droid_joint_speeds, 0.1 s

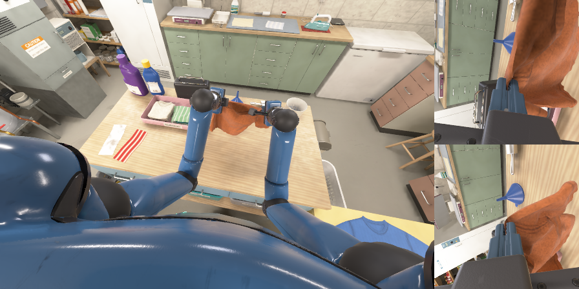R joints -13 18 124 -1 -87 87, 625 -97 317, 81 16 -57, -54 -18 -82, 2. L joints -13 22 125 0 -96 -83, 615 98 339, 77 -17 -62, -62 1 -78, 4. Torso joints 786. Base. Camera 97 15 797, 52 11 -85, 21 -98 0

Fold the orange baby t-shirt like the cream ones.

[-0.08, 0.13, 0.21, -0.18, -0.32, 0.30, 0.96, -0.01, 0.05, 0.17, -0.01, -0.10, 0.00, 1.00, 0.000, 0.000, 0.000, 0.00]
